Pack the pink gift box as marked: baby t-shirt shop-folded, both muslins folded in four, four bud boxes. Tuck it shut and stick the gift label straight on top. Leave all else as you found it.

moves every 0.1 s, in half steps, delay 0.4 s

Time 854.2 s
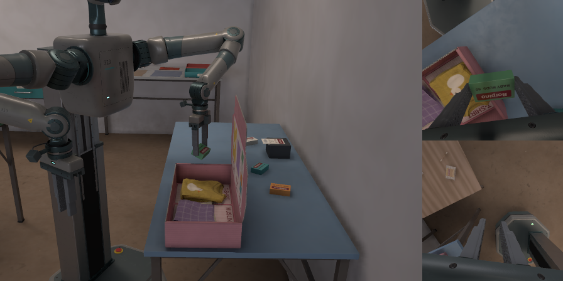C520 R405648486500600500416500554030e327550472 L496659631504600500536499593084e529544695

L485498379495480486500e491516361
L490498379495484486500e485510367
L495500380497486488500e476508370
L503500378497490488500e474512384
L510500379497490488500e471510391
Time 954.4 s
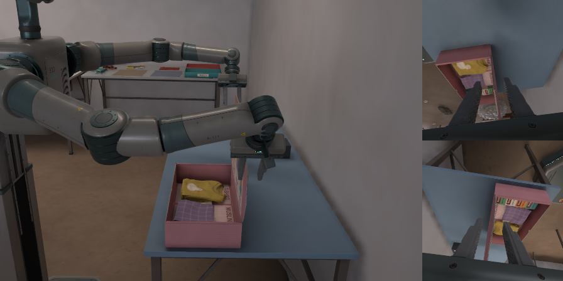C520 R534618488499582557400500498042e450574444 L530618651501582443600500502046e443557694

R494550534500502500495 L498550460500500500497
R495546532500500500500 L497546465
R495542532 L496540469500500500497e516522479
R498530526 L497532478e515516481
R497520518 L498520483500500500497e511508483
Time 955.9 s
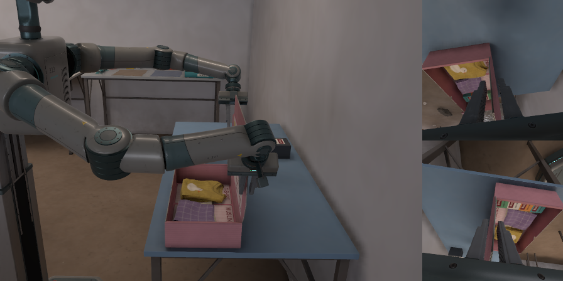C520 R533635499499582557400500498019e449584446 L531635638500582443600500501022e447565690

hold
L497496498501500498497
R496498499 L495496496
hold
hold
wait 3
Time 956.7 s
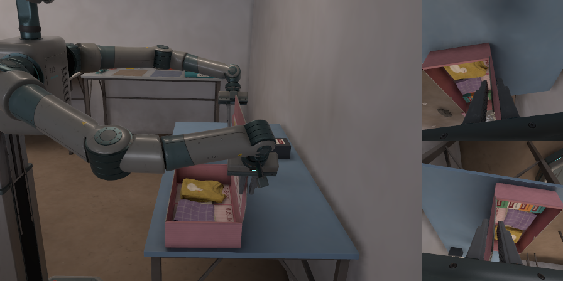C520 R533635499499582557400500498019e449584446 L531635638501582443600500501019e446565691

hold
R497496500500500500497 L497498500500500500497
hold
R497496500500500500497 L497498500500500500497
R497498500
R497498500501500498497 L496498499500500500497
hold
R497498500500500500497 L497498500498500499497
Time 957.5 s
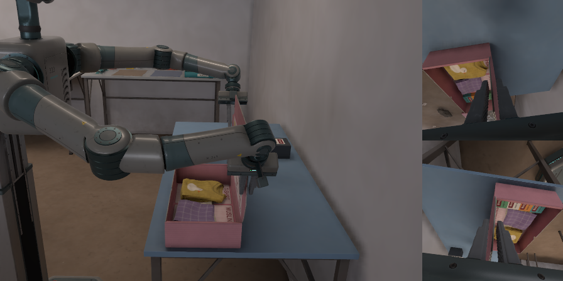C520 R533635499499582557400500498016e449584446 L531635638501582443600500501016e446565691

L497496500
R497498500500500500497 L497496500500500500497
hold
hold
hold
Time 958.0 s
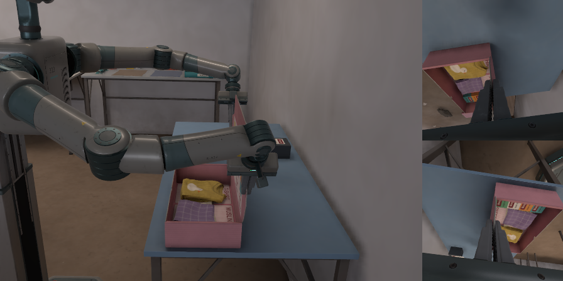C520 R533635499499582557400500498004e449585446 L530635638501582443600500501004e446565691

R494498501500504500500 L496498499500496500500
R492498501500510500506 L493498499500490500506
R487498500500520500500e478506473 L488498499500480500500
R483498502500528500500e468506460 L484498498500472500500
R480498502500532500500 L481498498500466500500
R479498504500534500500 L480498497500464500500
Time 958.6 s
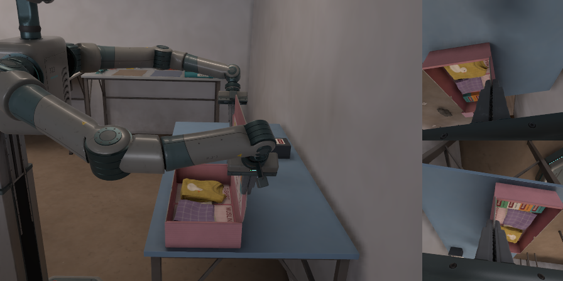C520 R533635499499582557400500499002e449584446 L531635638501582443600500502002e446565691

R479498504500536500500 L481498495500464500500
R481498505500536500500 L481498495500464500500
R479498507500536500500 L481498492500464500500e472476529
R481498508500536500500 L481498492500464500500
R481498508500536500500 L482498491499464502500
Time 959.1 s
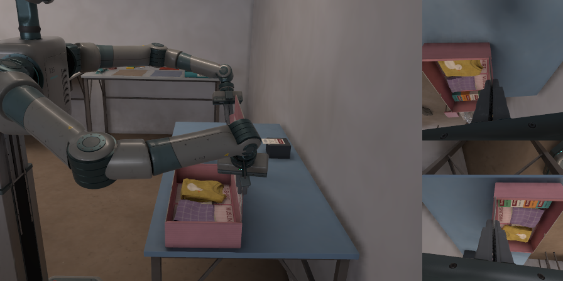C520 R530635499510582556401500517002e441586437 L528635638512582444598500520003e439563699

R483498509500536500500 L482498491499464502500
R483498509500536500500 L482498491500462503500
R484498511502534501500 L485498491500464503500
R485498509500528500500 L486498492500472500500
R489498507500520500500 L489498494500480500506
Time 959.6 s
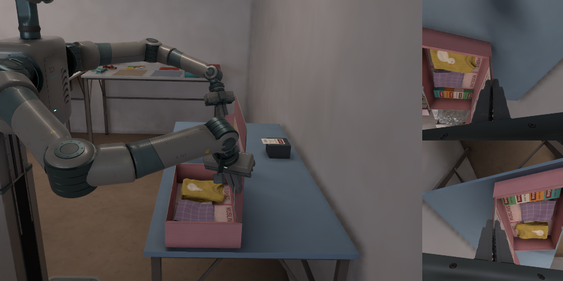C520 R527635500525582552409500542003e433587429 L525635637526582449589499545003e431559707

hold
hold
L497496498
R497498500500502500500
hold
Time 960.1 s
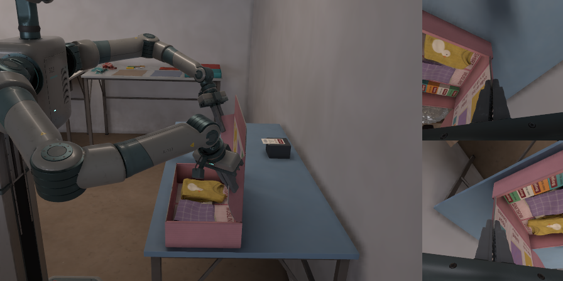C520 R524635502536582545421500561003e428587425 L522635635537582456577499564003e428554709

hold
hold
hold
R496498502500504500500 L497498498500494500500
R495498504500510500500 L495498496500490500500
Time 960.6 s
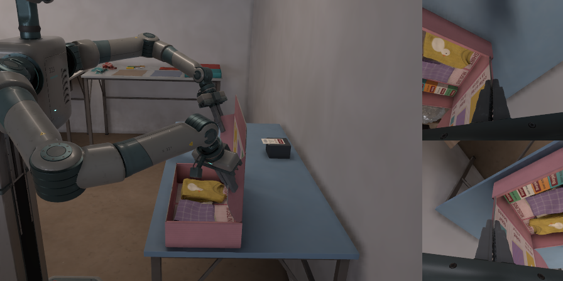C520 R524635502536582545422500563002e428587425 L522635635538582456576500565003e428554709

R489498507500518500500 L492498494500480500500e505478494
R487498510500526500500 L489498491502474501500
R486498512500532500500 L486498489502468501500
R487498513500534500500e505500504 L487498487502466501500
R487498513500534500500 L485498486499466502500
R489498514500534500500 L488498486499464502500
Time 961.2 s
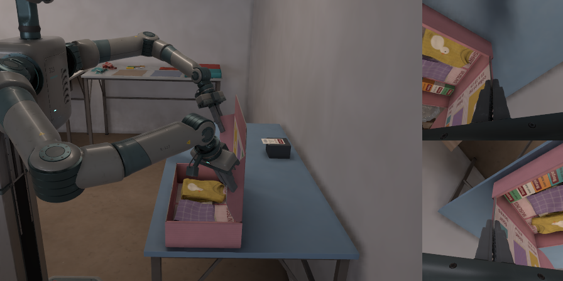C520 R523635503539582542427500568003e428587424 L521635634541582459571500570003e428552709

R489498514500534500506 L488498486500464500500
R489498514500534500500 L488498486500464500500
R491498515500534500500 L489498484500464500500
R491498515500534500500 L491498485500464500500
R492498517500536500500 L492498484500464500500
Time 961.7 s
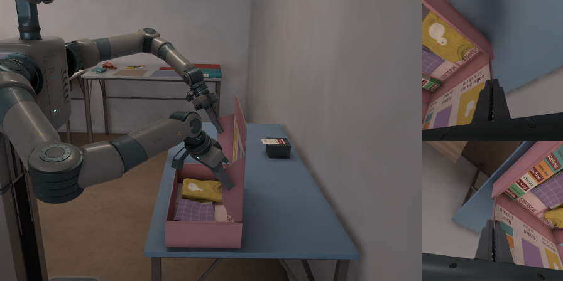C520 R521635505548582531445500584003e427587424 L519635631549582470552500585003e429548708

R492498517500536500500 L494498485500466500500e532506472
R493498515500536500500 L495498484500466500500e536504467
R495498516500534500500 L495498484500464500500e538500464
R495498516500534500500 L495498484500464500500
R495498516500534500500 L495498484500464500500
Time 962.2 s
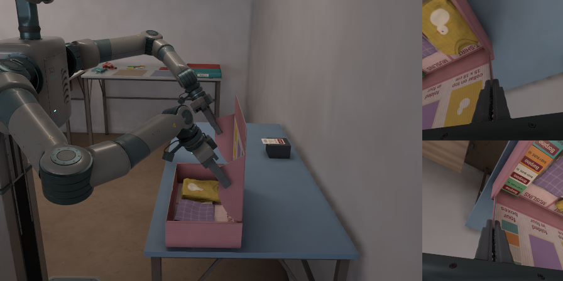C520 R519635508555582518468500595003e431590428 L517635628555582483529500596003e433550705

R497498518500536500500 L497498485500464500500
R498498516500534500500 L497498485500466500500
R497498513500528500500 L497498488500472500500
R498498509500520500500 L499498492502480501500
L498498496502488501500
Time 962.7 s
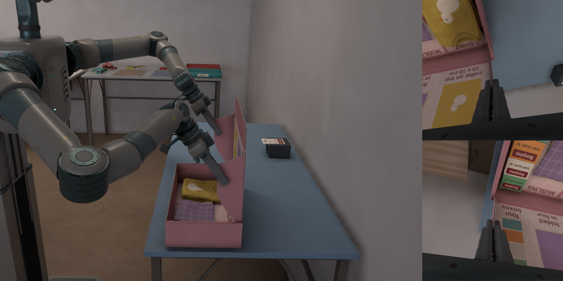C520 R519635512557582505492500600003e437593435 L517635625558582497505500600003e439551698

hold
hold
L497498500
hold
hold
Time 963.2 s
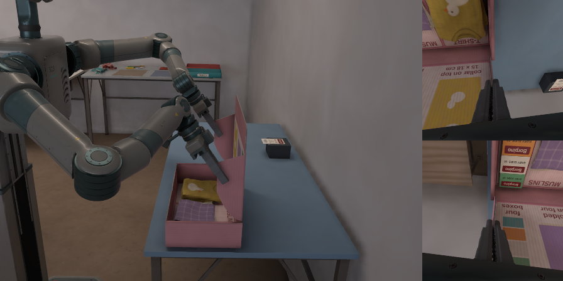C520 R519635514557582496508500600003e442596443 L517635623557582506489500599003e445552692

R493500499500502497500 L494500501500498497500
R490502500499502494500 L490502500501498493500
R481506498500502487500 L482506501501498486500
R476510499500502480500 L473510502502498481500e498526503
R468512498498502476500e473526479 L469512501501498476500e494532508
R468514498500502474500 L466514501501498476500e495538509
R468516498500502474500e479514491 L469516501501498476500e496542505
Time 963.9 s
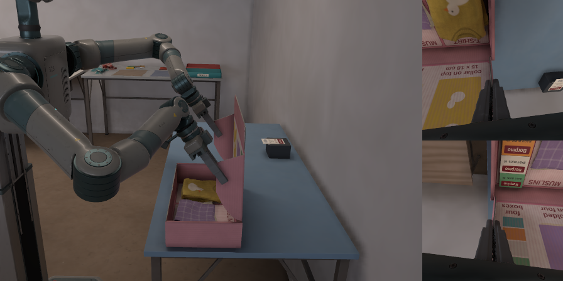C520 R518635514559581495508500600003e441596442 L516635622559581506489501599003e445553692

R468518498500502474500e465536486 L469518501501498476500e498548503
R468520498500502474500e463546489 L469520501502498474500e499552502
R468522498501502476500e462548491 L469522501501498476500e498554499
R470522500501502476500 L472522501501498476500e498558496
R473524499500502477500 L472522501500498477500e498552496
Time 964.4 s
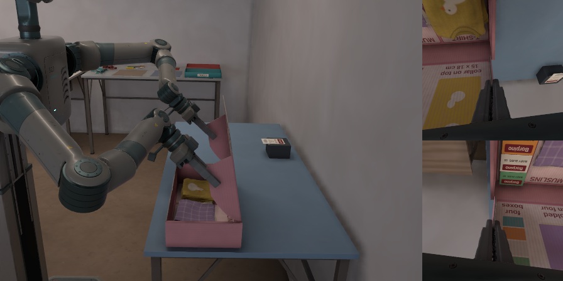C520 R512638514572569495508498600003e436601438 L511638622572569507489502599003e443559695

R477520500502502481500 L477520500501498483500
R483514499500500487500 L483514499500498487500
R488510499 L490508500
hold
R496502499502502501500
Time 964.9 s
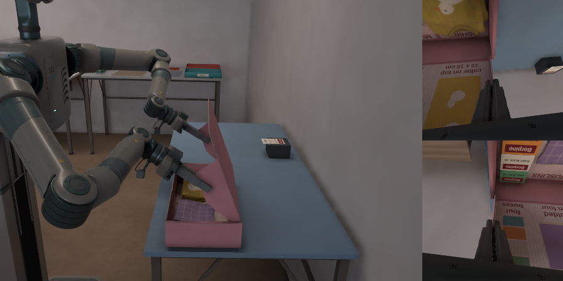C520 R507642514584554495508496600003e428609436 L505642622584553507490504599003e442571695

hold
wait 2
R496504499500502500500 L494502501500498500500
R491508498501502496500 L492506501501498496500
R486514499500500490500 L487512500500498490500
R481520498501500486500 L482518501499498484500
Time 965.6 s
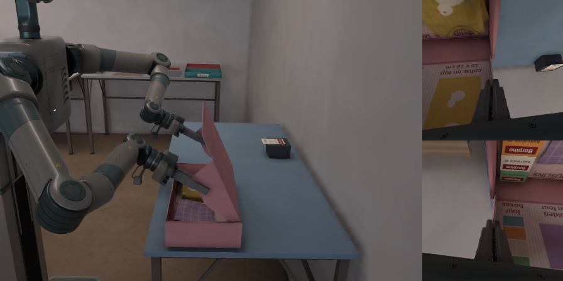C520 R505644514587549496507496600003e424612435 L504644622587549507490505599003e442575695

R481524498502502481500 L482522501500498480500
R480526500500502480500 L480524500502498478500
R480526500502502478500 L480526500502500478500e489562491
R481528498502502478500 L482526501500498480500e478572496
R483528499502502478500 L482528501500498480500e474574498
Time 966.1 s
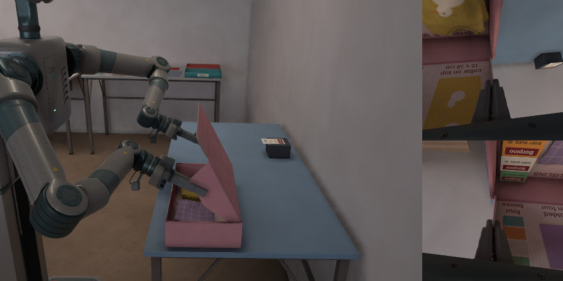C520 R503646514590543496507495600003e422615434 L502646622590543507490505599003e441579694

R483528499502502478500 L483528502500498480500e471572495
R484530498502500478500 L483528502502498478500e469572494
R486530499500500480500 L484528501500498477500e472568491
R486530499500500480500 L484528501499498479500e470566490
R487530500503502480500 L487528500499498479500e467566490
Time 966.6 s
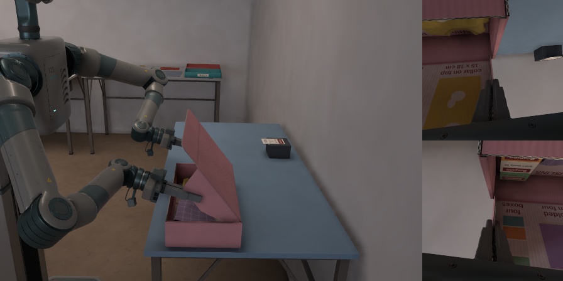C520 R500651514596527496506494600003e414623435 L498651622596527507491507599003e438593693

R488530499503502480500 L487528500500498480500e469562488
R490530500503502480500 L487528500500498480500e469560488
R491524498502500484500 L490524500499498484500e472548491
R493518499500500490500 L493518502500498490500e474538495
R496510499501500496500
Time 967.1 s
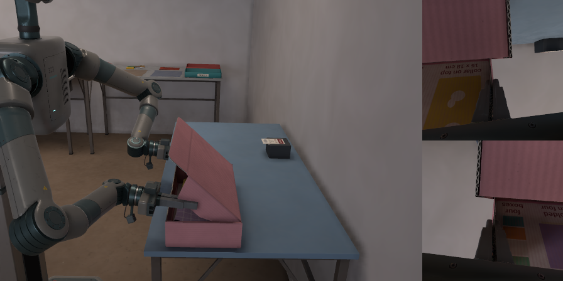C520 R497657514599510496505493600003e408629437 L495657622599510507492508599003e432607691

R497506500
hold
hold
L497500500499498502521
hold
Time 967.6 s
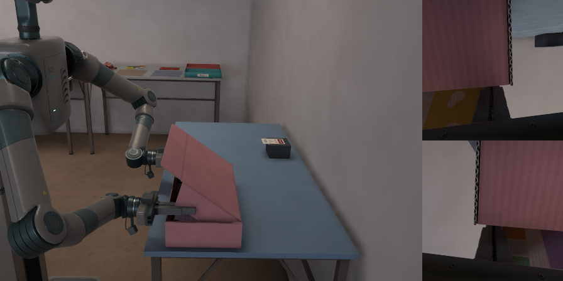C520 R496661514600500496504492600003e405633439 L494661622600500507493508599003e426617690

hold
L498498499500500500500
hold
hold
hold
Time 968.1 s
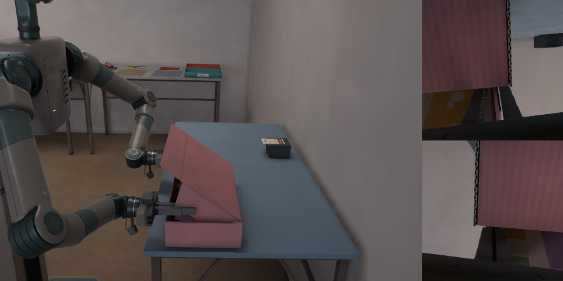C520 R496661514600500496504492600003e405633439 L494661622600500508492509599024e425617690

hold
L500498500
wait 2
L490498500
L479498501500500500504
L455500503
L432500506e454526520
L415500512
L411500520504502501504e433522537
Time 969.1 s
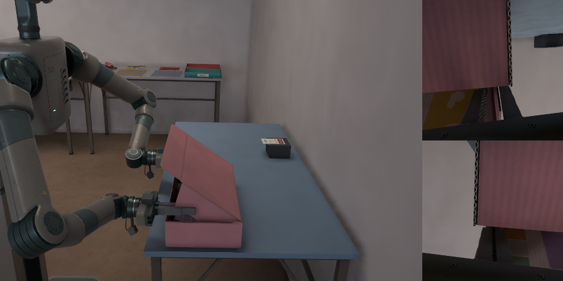C520 R496661514600500496504492600003e405633440 L494661622600500508492509599025e425617690

L436498527512510507500
L469494534522516514500
L494488544529522518500
L505484552532522520500
L507478556531524522500
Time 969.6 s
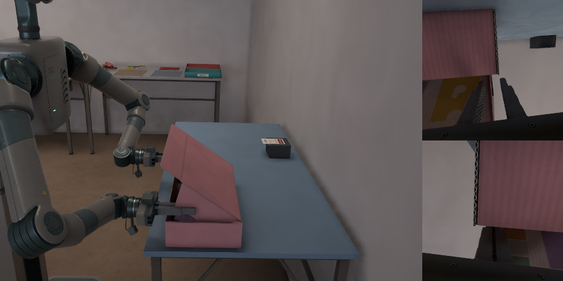C520 R496661514600500496504492600003e405633439 L479661625600502507493507599032e417621694

L507476556531524522504
L506472548531524522500e466388570
L503472538531522522500
L505470526533522523500
L508468519533522523503
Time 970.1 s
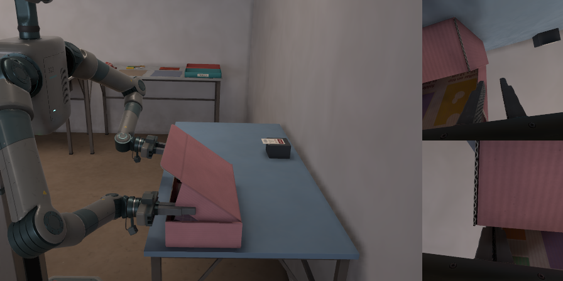C520 R496661514600500496504492600003e405633440 L478659634599515494508487599033e410607709

L513466513531524522500
L517462511531524522500
L518460509531524522500
L519456508531524522504
L522454507531524522500e486438512
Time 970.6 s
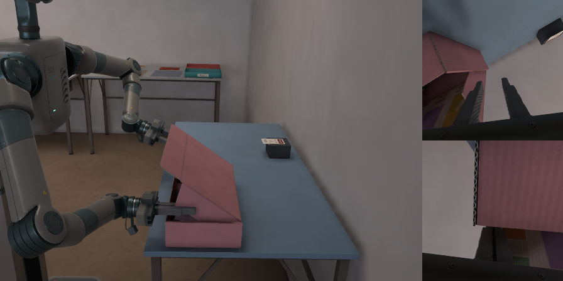C520 R496661514600500496504492600003e405633440 L480653641593533484527468591039e403586721

L522452504531524522500e492444507
L520450500531524522500e502442504
L518450499531524522504e512446497
L514448495533522523500e521448496
Re502498501 L509448492533522523500e529450489
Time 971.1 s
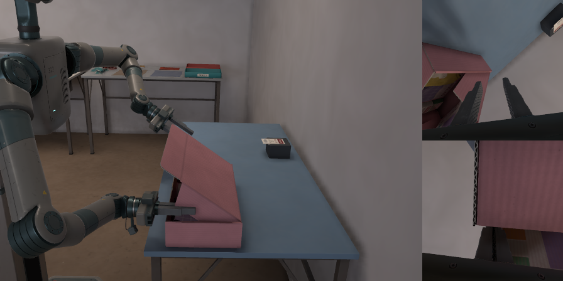C520 R496661514600500496504492600003e405633440 L485645644583551478548455575043e398571726

L506442482533524523500
L502438471533524523505
L501434463533524523500
L497434455533524523500
L495440448533524523500
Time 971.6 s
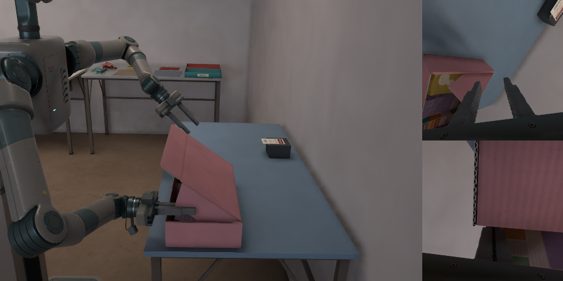C520 R496661514600500496504492600003e405633440 L488635643570568479566449555047e399560726

L491446443531522522504
L491460433530520520500e593410415
L492472423528520519500
L490482409523516516500
L488488397519512512500
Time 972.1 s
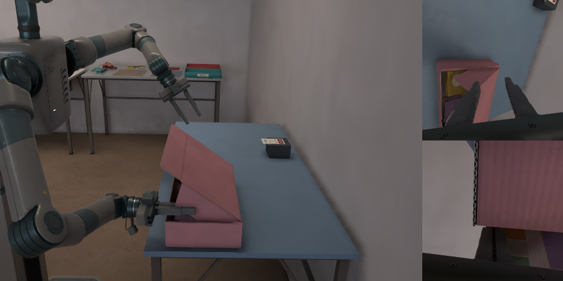C520 R496661514600500496504492600003e405633440 L489622635555582486582451530056e412544718

L486492388514510508500
L485496385511510509504e588462381
L485496385511508509500e581464376
L484496384509508507500e572468374
L483498385508506506500e565476371
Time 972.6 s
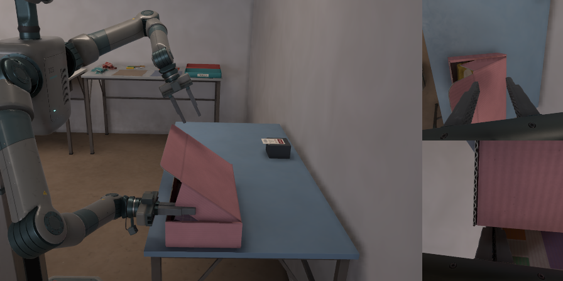C520 R496661514600500496504492600003e405634440 L487617618544590495590457512056e432528700

L485500385506506505500
L485504385
L487510386
L488516395
L491516407500500500500
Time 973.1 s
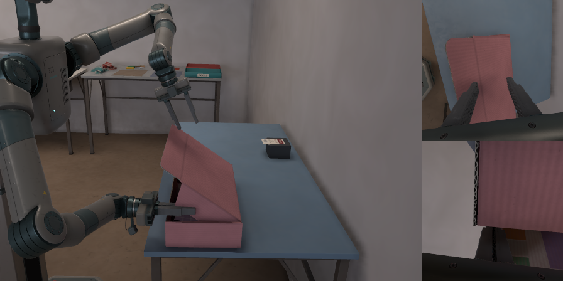C520 R496661514600500496504492600003e405633440 L485617594538592500592462503060e448521674

L493514431
L494510452
Le506502472
L497500490
hold
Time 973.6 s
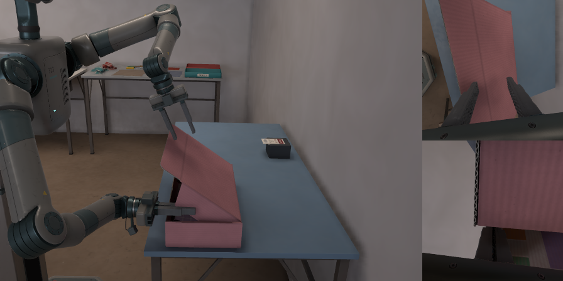C520 R496661514600500496504492600003e405633440 L483620572537593501593463502060e458521651

hold
hold
hold
hold
L498498503
hold
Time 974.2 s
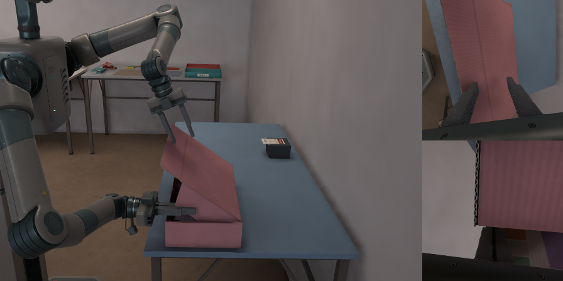C520 R496661514600500496504492600003e405633439 L482621568537593501593463502060e460522644

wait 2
L496502502
L493504502
L489510501
L484514501
L480518500
L479520501
L479522501
L480524502
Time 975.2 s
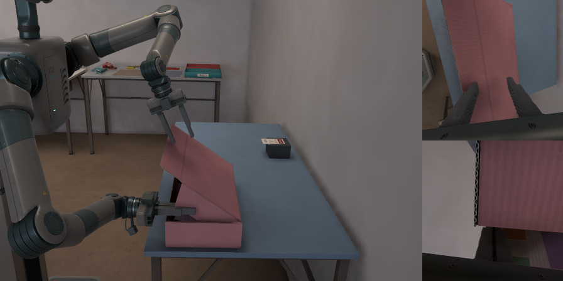C520 R496661514600500496504492600003e405633439 L482621568537593501593463502060e460522644

L480526502500500503500
L483528502
L488530503
L490532503
L495532504
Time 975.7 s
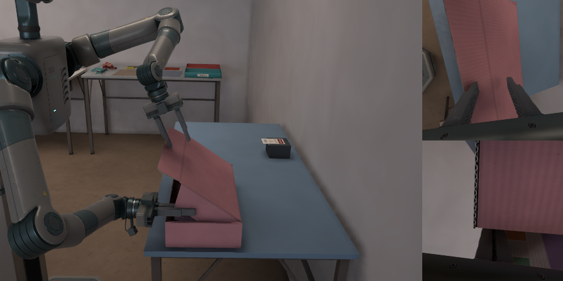C520 R496662513600500496504492600003e405633439 L479625567538593501593462502059e461524642

L499532504500500500500
L502528504
L505522504
L505516504
hold
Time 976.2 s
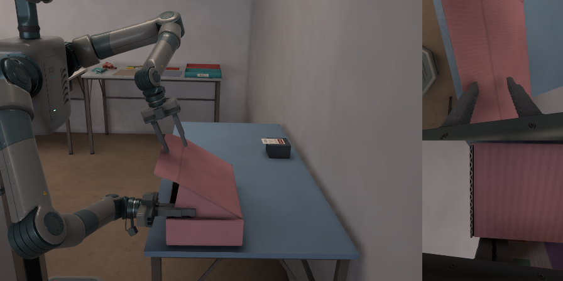C520 R496662513600500496504492600003e405633440 L476630567536593501593464502060e462528641

hold
hold
hold
L506510505
L508514503
